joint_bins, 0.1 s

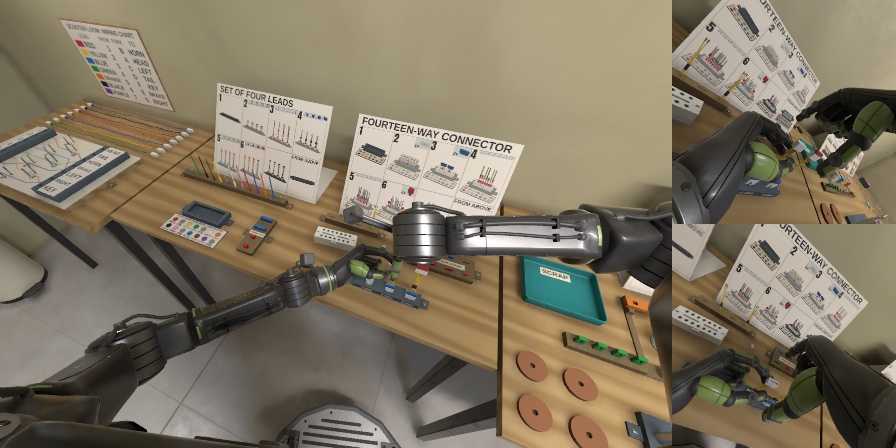R joints 83 32 -96 122 43 -98 111, 440 -97 956, 2 1 -100, 94 -34 2, 60, tips 15 -4 125, 15 99 125, 6 44 74, -10 40 66, -22 39 59. L joints 29 27 -65 89 -9 12 135, 435 -85 907, -17 -98 -4, -99 17 1, 12, tips 15 -34 125, 24 -60 126, 7 -60 125, -10 -40 66, -21 -39 59. Torso joints 461. Base. Head 6 49. Camera 101 9 1427, 65 7 -75, 10 -99 0

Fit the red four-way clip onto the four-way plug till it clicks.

127 141 125 132 123 136 123 120 128 130 125 128 124 125 128 128 128 128 128 128 128 128 128 128 128 128 128 128 128 128 31 128 128 128 128 128 128 128 128 128 128 128 128 128 128 128 128 128 128 128 128 128
